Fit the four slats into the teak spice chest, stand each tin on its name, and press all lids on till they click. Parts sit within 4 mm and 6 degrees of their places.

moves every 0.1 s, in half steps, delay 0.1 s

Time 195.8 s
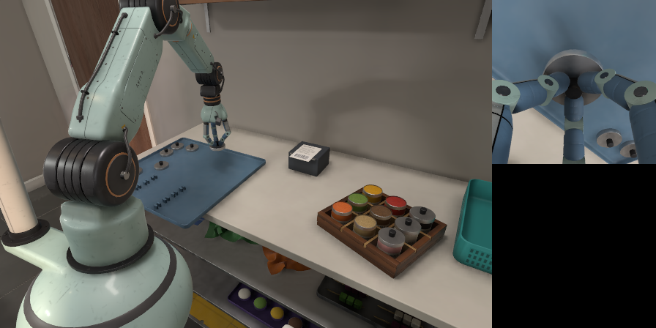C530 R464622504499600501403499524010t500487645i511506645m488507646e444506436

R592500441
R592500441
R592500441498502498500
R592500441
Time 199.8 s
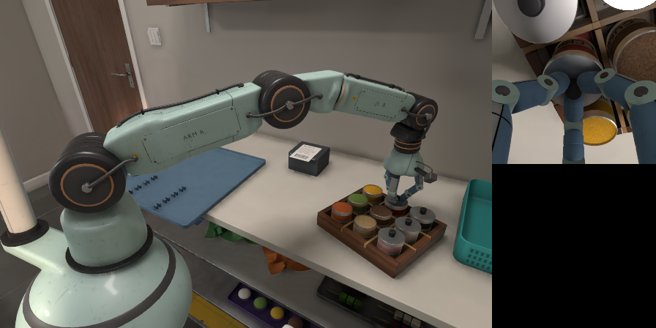C530 R592631422503600500403502526010t500487645i511506645m488506645e510549398

R500518500
R500504500t500514493
R500492500
R500484500
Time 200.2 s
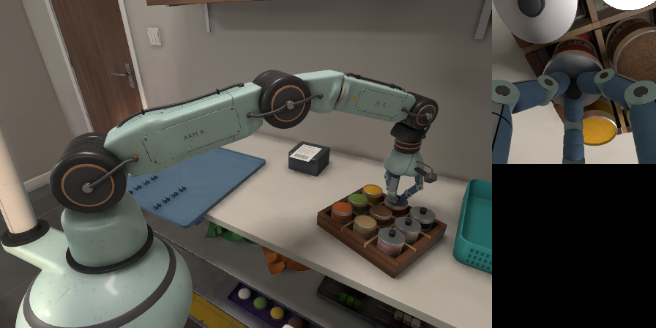C530 R592631422502600500403502526009t500487645i511506645m489506645e510549398

R500484500t500512494i485492491m516491490
R498492500t500509495i488494493m513493492
hold
hold
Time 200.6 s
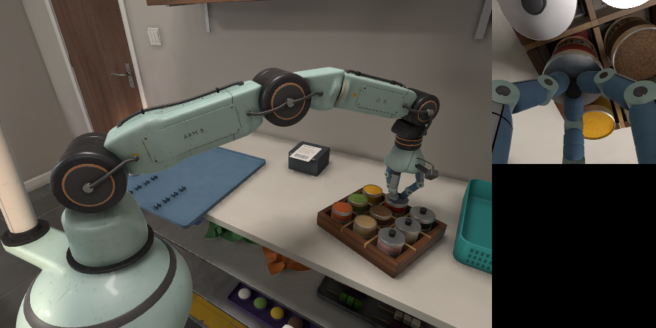C530 R592629421502600500403502526010t500487645i511505645m489506645e510547398

R500506500502500500500
R500512502504500500500t500507497i491496495m510494495
R500510500t500502499i497498498m503498498
R500506500t500499500i501500500m499501500
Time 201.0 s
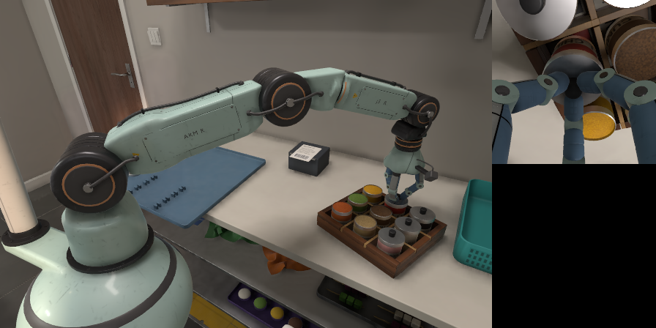C530 R592630422502600502403501526010t500486645i511505645m489506645e510547397

Rt500497500i502502500m497502500
R500496500t500495500i504503500m496502500
R500492500t500491500i508505500m492504500
R500488500t500493501i507505501m494504501
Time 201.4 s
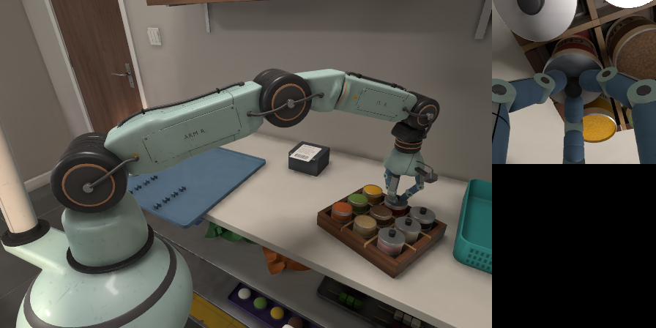C530 R592631422502600502403501526016t500483646i514507645m486508646e510548397

R498478500
R498470500
R500478498
hold
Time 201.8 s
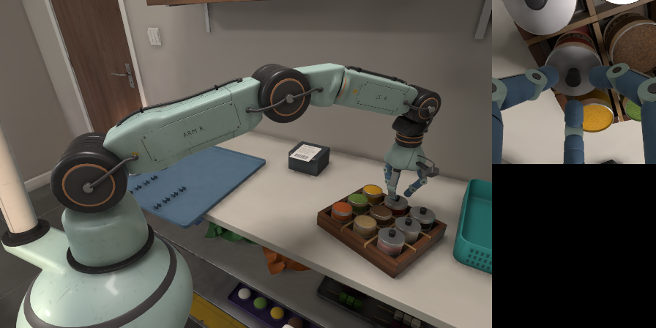C530 R592626422502600502403501526031t500476647i520512646m480512646e509545397

Rm499500500
hold
R496498504
R472490515
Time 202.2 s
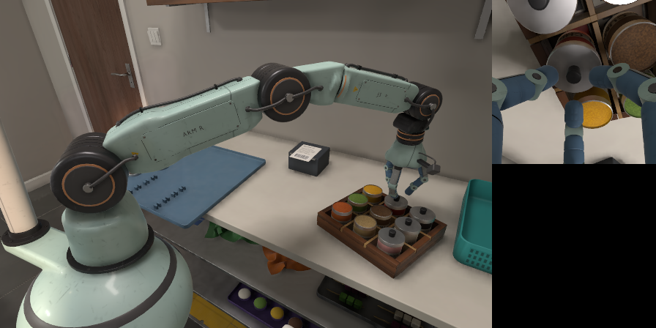C530 R592625422502600502403501526031t500476647i520512646m480512646e509545397

R445482529
R420480540
R407486545
R403492549
